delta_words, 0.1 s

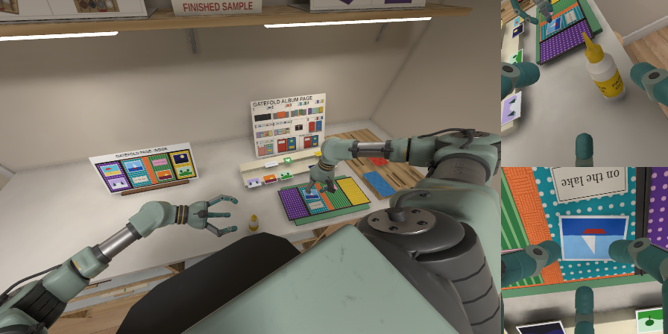R 290 632 427, 0 100 0, -90 0 43, 47, tips 0 -31 146, 28 16 146, -28 16 146. L -69 565 265, 91 38 17, 21 -6 -97, 86, tips 0 51 146, 44 -25 147, -45 -26 147. Base. Head -29 49. Camera 685, 0 75 66, 100 0 0

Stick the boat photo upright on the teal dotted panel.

R right 1 down 2 near 5 ccw 12 open 1t500500500i500500500m500500500 L open 1t500500500i500500500m500500500 B500500500
